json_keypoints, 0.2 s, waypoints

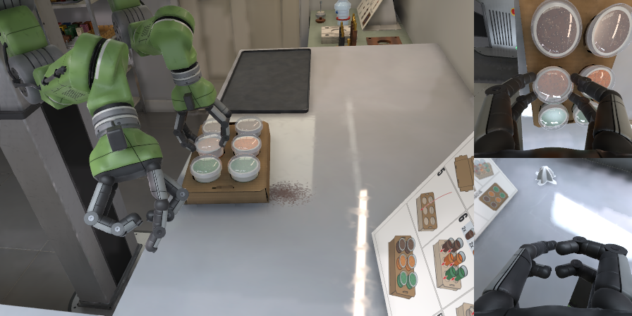R 411 -529 180, 35 -61 -71, -87 -50 0, 0, tips 0 0 147, 18 11 108, -18 11 108, -18 -11 108. L 377 -123 79, 13 1 -99, 99 9 14, 52, tips 19 34 146, 18 -34 146, -18 -34 146, -18 35 146. Base. Camera 618 -856 545, -20 80 -56, 98 17 -9
{"right": {"points": [368.4, -455.8, 265.2, 419.5, -524.0, 180.2, 402.2, -534.0, 180.1], "thumb": [0.4, 0.0, 146.5], "index": [18.4, 11.2, 108.4], "middle": [-18.4, 11.2, 108.2], "ring": [-18.4, -11.3, 108.3]}, "left": {"points": [360.9, -125.0, 198.1, 412.5, -120.2, 84.1, 341.5, -126.6, 74.3], "thumb": [18.5, 34.2, 146.1], "index": [18.4, -33.8, 146.0], "middle": [-18.4, -34.1, 146.4], "ring": [-18.4, 34.7, 146.3]}, "base": [0.0, 0.0, 0.000]}

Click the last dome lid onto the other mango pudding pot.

{"right": {"points": [368.2, -455.6, 265.2, 419.4, -523.9, 180.3, 402.1, -533.9, 180.2], "thumb": [0.5, -0.1, 146.6], "index": [18.4, 11.4, 108.6], "middle": [-18.4, 11.3, 108.4], "ring": [-18.4, -11.4, 108.2]}, "left": {"points": [373.0, -123.9, 197.4, 406.6, -120.7, 78.8, 350.2, -125.8, 76.2], "thumb": [17.7, 24.2, 144.1], "index": [19.4, -19.8, 143.0], "middle": [-17.4, -19.1, 143.4], "ring": [-17.4, 19.7, 143.3]}}
